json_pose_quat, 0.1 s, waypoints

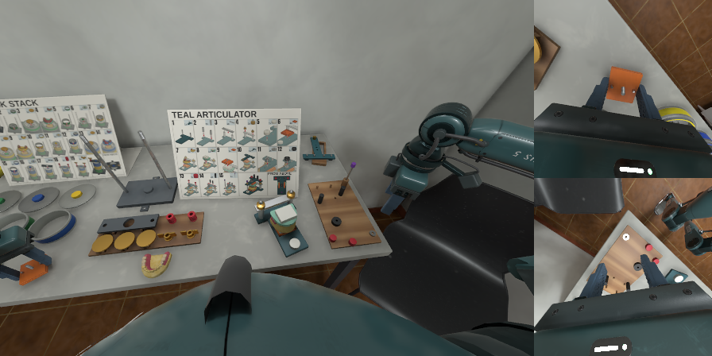R 362 -354 150, 0 0 -100, -78 63 1, 60. L 366 552 28, 0 0 -100, -52 86 0, 48. Base. Head -8 46. Camera 110 -11 536, 69 -10 -72, -14 -99 0
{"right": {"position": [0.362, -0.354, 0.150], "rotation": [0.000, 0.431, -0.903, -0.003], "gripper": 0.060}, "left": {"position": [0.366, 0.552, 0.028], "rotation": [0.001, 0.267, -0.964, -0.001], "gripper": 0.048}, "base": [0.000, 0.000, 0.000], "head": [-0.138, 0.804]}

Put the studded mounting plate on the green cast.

{"right": {"position": [0.362, -0.354, 0.149], "rotation": [0.001, 0.426, -0.905, -0.001]}, "left": {"position": [0.368, 0.514, 0.071], "rotation": [-0.001, 0.217, -0.976, -0.001], "gripper": 0.038}, "head": [-0.127, 0.803]}
